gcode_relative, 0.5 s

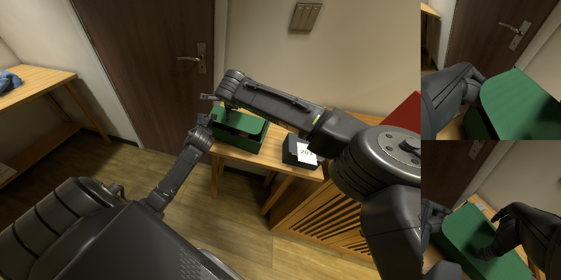R 551 234 159, 14 4 -99, 95 29 15, 43, tips 12 1 105, 12 77 105, 5 36 62, -9 34 56, -18 33 50. L 561 316 91, 91 -16 -39, -18 -98 0, 0, tips 12 -32 104, 14 -43 105, 6 -38 53, -9 -36 47, -18 -35 43. Base. Camera 120 45 508, 57 37 -73, 54 -84 0

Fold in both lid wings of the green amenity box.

T1 G91 G1 X-0.2 Y0.0 Z-0.6 A0.0 B0.0 C0.0 S43.3
T2 G91 G1 X0.0 Y0.0 Z0.0 A0.0 B0.0 C0.0 S5.0
T2 M100 (thumb) -1.1 16.5 3.5
T2 M100 (index) -2.3 -19.5 4.4
T2 M100 (middle) 0.0 0.0 1.1
T2 M100 (ring) 0.3 0.5 1.4
